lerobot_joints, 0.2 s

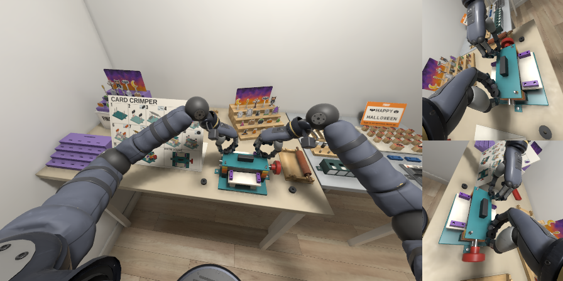R joints 63 33 -49 95 83 -82 -24, 542 -91 114, 0 -1 -100, 26 97 -1, 17, tips 16 30 124, 23 61 124, 6 63 124, -9 41 58, -21 40 53. L joints 61 32 -50 105 69 -81 1, 529 60 113, 0 1 -100, -53 85 1, 17, tips 15 -31 124, 23 -65 125, 6 -62 124, -10 -40 58, -22 -40 53. Torso joints 653. Base. Camera 131 21 521, 72 18 -67, 25 -97 0
{"right_j1.pos": 62.7, "right_j2.pos": 33.4, "right_j3.pos": -49.1, "right_j4.pos": 95.2, "right_j5.pos": 83.1, "right_j6.pos": -82.0, "right_j7.pos": -24.1, "right_grip.pos": 17, "right_thumb_x.pos": 15.8, "right_thumb_y.pos": 30.5, "right_thumb_z.pos": 123.9, "right_index_x.pos": 22.9, "right_index_y.pos": 61.3, "right_index_z.pos": 124.3, "right_middle_x.pos": 5.7, "right_middle_y.pos": 62.9, "right_middle_z.pos": 124.3, "right_ring_x.pos": -9.4, "right_ring_y.pos": 40.7, "right_ring_z.pos": 58.1, "right_little_x.pos": -21.2, "right_little_y.pos": 39.9, "right_little_z.pos": 52.9, "left_j1.pos": 61.0, "left_j2.pos": 31.6, "left_j3.pos": -50.3, "left_j4.pos": 104.6, "left_j5.pos": 68.8, "left_j6.pos": -80.8, "left_j7.pos": 1.3, "left_grip.pos": 18, "left_thumb_x.pos": 14.9, "left_thumb_y.pos": -31.1, "left_thumb_z.pos": 124.0, "left_index_x.pos": 23.0, "left_index_y.pos": -64.6, "left_index_z.pos": 125.0, "left_middle_x.pos": 6.1, "left_middle_y.pos": -61.9, "left_middle_z.pos": 124.1, "left_ring_x.pos": -9.9, "left_ring_y.pos": -40.2, "left_ring_z.pos": 58.1, "left_little_x.pos": -21.6, "left_little_y.pos": -40.1, "left_little_z.pos": 52.8, "t1.pos": 652.9, "forward.pos": 0.0, "left.pos": 0.0, "turn_left.pos": 0.0}

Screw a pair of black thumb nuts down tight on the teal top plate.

{"right_j1.pos": 57.1, "right_j2.pos": 32.6, "right_j3.pos": -44.9, "right_j4.pos": 106.3, "right_j5.pos": 61.7, "right_j6.pos": -83.8, "right_j7.pos": 8.5, "right_grip.pos": 2, "right_thumb_x.pos": 15.7, "right_thumb_y.pos": 42.8, "right_thumb_z.pos": 120.4, "right_index_x.pos": 22.9, "right_index_y.pos": 58.1, "right_index_z.pos": 123.3, "right_middle_x.pos": 5.7, "right_middle_y.pos": 58.2, "right_middle_z.pos": 122.7, "right_ring_x.pos": -9.5, "right_ring_y.pos": 40.7, "right_ring_z.pos": 58.0, "right_little_x.pos": -20.9, "right_little_y.pos": 40.3, "right_little_z.pos": 51.9, "left_j1.pos": 63.7, "left_j2.pos": 28.4, "left_j3.pos": -50.2, "left_j4.pos": 92.2, "left_j5.pos": 86.6, "left_j6.pos": -84.5, "left_j7.pos": -32.8, "left_grip.pos": 2, "left_thumb_x.pos": 15.8, "left_thumb_y.pos": -40.6, "left_thumb_z.pos": 121.0, "left_index_x.pos": 23.2, "left_index_y.pos": -59.8, "left_index_z.pos": 123.4, "left_middle_x.pos": 5.9, "left_middle_y.pos": -60.2, "left_middle_z.pos": 122.8, "left_ring_x.pos": -10.0, "left_ring_y.pos": -40.2, "left_ring_z.pos": 58.0, "left_little_x.pos": -21.3, "left_little_y.pos": -40.5, "left_little_z.pos": 51.8, "t1.pos": 653.1, "forward.pos": 0.1, "left.pos": 0.0, "turn_left.pos": 0.0}
